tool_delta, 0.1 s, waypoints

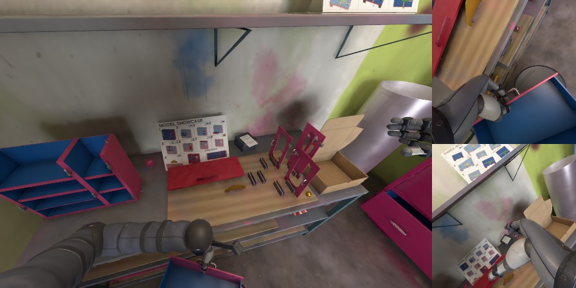R 376 183 223, -77 33 54, 59 4 81, 96, tips 15 -12 123, 21 106 124, 4 106 125, -13 107 122, -28 104 102. L -36 642 80, -13 81 -58, -16 -59 -79, 2, tips 15 -35 124, 22 -51 124, 7 -52 124, -10 -43 56, -22 -42 51. Base. Camera 1569, 0 68 73, 100 0 0

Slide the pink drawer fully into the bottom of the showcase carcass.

R499499499t500500500 L500501498499500499498t502480492i499507497m498511494r500501500l500500500 B500500376
